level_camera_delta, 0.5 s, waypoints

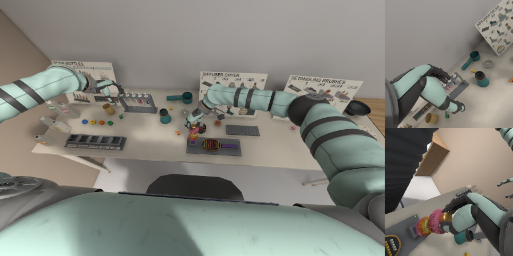R 7 545 339, 0 100 0, -96 0 -29, 18, tips 12 23 104, 21 52 105, 6 55 105. L -344 435 432, 19 98 -3, -17 1 -98, 61, tips 13 -3 105, 18 -76 105, 3 -76 105. Base. Camera 772, 0 85 52, 100 0 0

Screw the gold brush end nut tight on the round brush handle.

R500500498501606500485t503519494i498492497m499491496 L500500500500500500500t500500500i500500500m500500500 B500500500
